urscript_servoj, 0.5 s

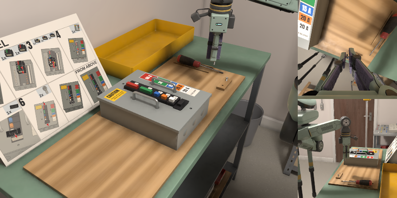R joints 98 112 -65 110 -60 104 0, 544 -237 146, 0 0 -100, 35 -94 0, 8. Torso joints 582. Base. Camera 300 608 548, 42 -71 -56, -86 -50 0
servoj([1.7126, 1.9503, -1.1343, 1.9225, -1.0478, 1.8163, 0.0079])
rq_move(238)
set_torso([0.582])
set_base([0.000, 0.000, 0.0000])

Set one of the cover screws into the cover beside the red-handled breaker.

servoj([1.3065, 1.9868, -1.2160, 1.7869, -1.0784, 1.7974, 0.1117])
rq_move(241)
set_base([0.000, 0.000, -0.0001])
